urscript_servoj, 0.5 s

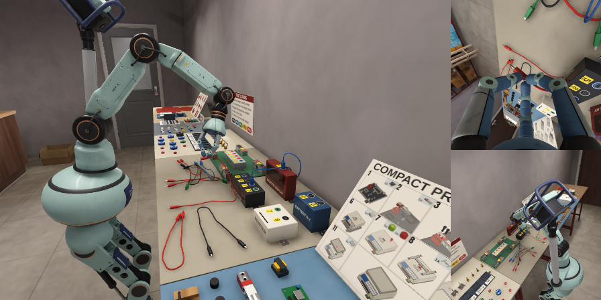R joints 8 27 95 -23 73 15, 412 -156 171, -37 -34 -86, 92 -26 -29, 5, tips 0 -16 146, 8 4 144, -7 3 144. Torso joints 287. Base. Camera 242 -1034 499, 25 91 -33, 96 -27 -1
servoj([0.1360, 0.4644, 1.6604, -0.4030, 1.2756, 0.2683])
rq_move(245)
set_thumb([0.000, -0.016, 0.146])
set_index([0.008, 0.004, 0.144])
set_middle([-0.007, 0.003, 0.144])
set_torso([0.287])
set_base([0.000, 0.000, 0.0000])

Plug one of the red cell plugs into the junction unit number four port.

servoj([-0.0046, 0.4201, 1.6842, -0.5425, 1.0734, 0.6216])
rq_move(255)
set_thumb([0.000, -0.015, 0.146])
set_index([0.005, 0.003, 0.142])
set_middle([-0.004, 0.003, 0.143])
